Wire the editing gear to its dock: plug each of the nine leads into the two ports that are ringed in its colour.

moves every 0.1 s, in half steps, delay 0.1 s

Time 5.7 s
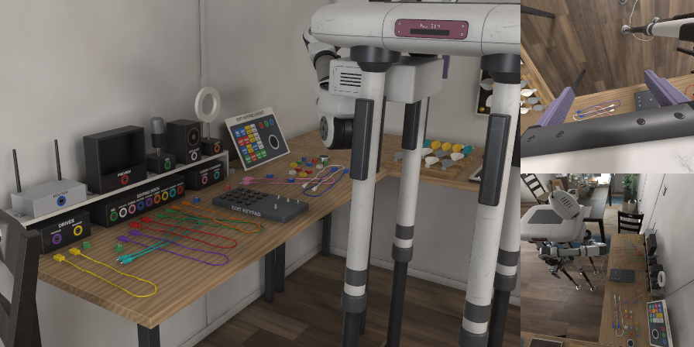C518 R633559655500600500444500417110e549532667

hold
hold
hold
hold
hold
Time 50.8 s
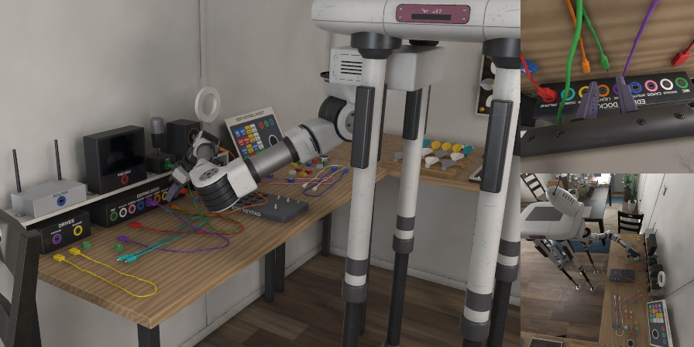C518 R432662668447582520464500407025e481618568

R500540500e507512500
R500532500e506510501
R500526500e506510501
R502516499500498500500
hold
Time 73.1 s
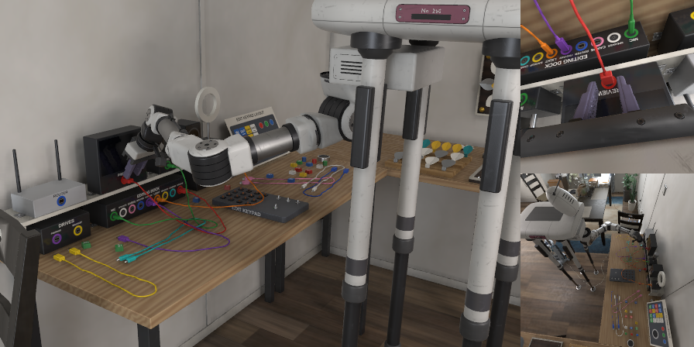C518 R409630649453582532445500417031e478592549

R527488422500458500500
R518512411499446498500
R511524408499442498500e522510468
R507526409500438500500e518508476
R507520409498438501500
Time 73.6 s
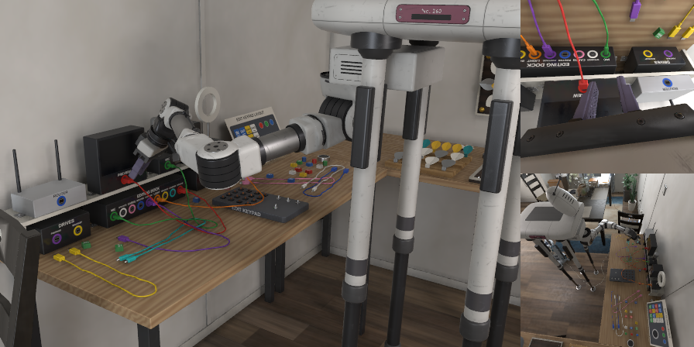C518 R415630628444582510483500401031e485593539

R508512411499438498500
R508508411499438498500
R508518411499438498500e511512491
R510532411499440498500e512514489
R510550411497440499500
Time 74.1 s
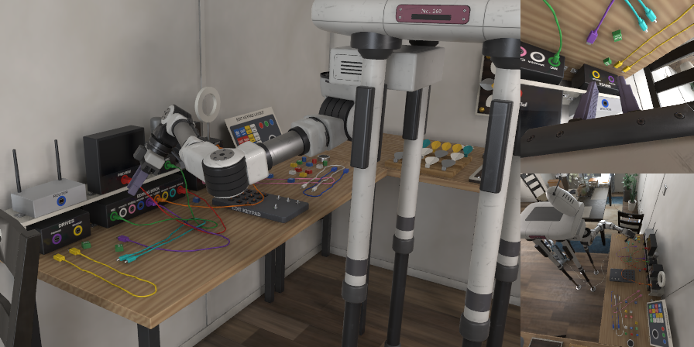C518 R417635602449582476542500409031e488597536

R512564413498440501500
R513574419500444500500
R512574432500452500500e517540501
R510560450499464498500e513528501
R507540467499476498500e508518502
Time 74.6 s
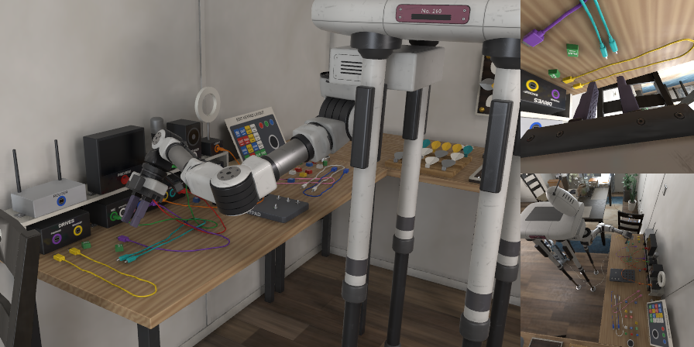C518 R420652583464582455578500437031e493607535

R503522483500488500500
hold
R500500500
hold
R500500500500500500497
R503512501
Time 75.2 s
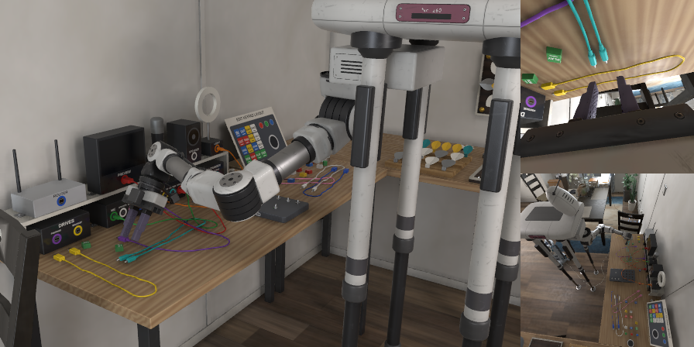C518 R420655581467582454581500442031e493609535

R507528500
R510542501500498500500
R510548501500498500495
R508546502e505516504
R506540501
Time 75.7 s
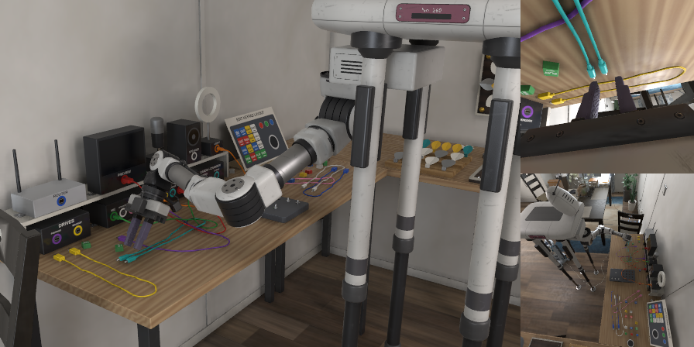C518 R422665581468582453582500443026e495613536

R500532500
R500526500
R500520500500500500475
R500520500501500497500
hold
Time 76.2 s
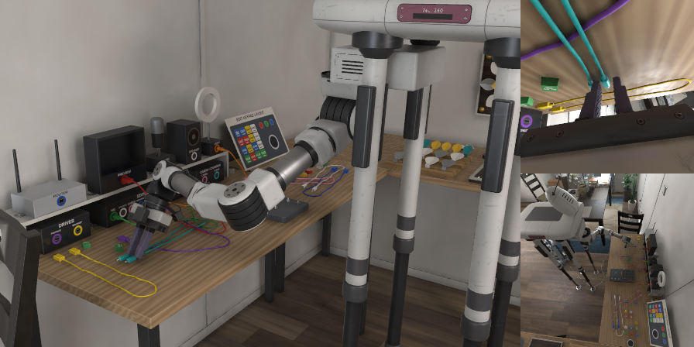C518 R422668582466581453582501442011e496615537

hold
hold
hold
R502514496499500496510
R502514496501500497506
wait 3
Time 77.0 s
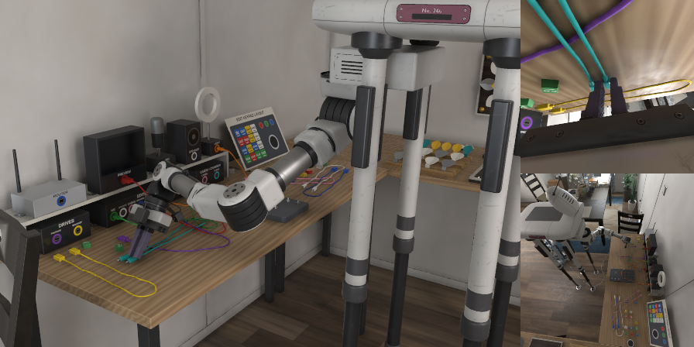C518 R423669581467582453582500442017e496616537

hold
R499506498
R499508498
R499510498499500498483
hold
hold
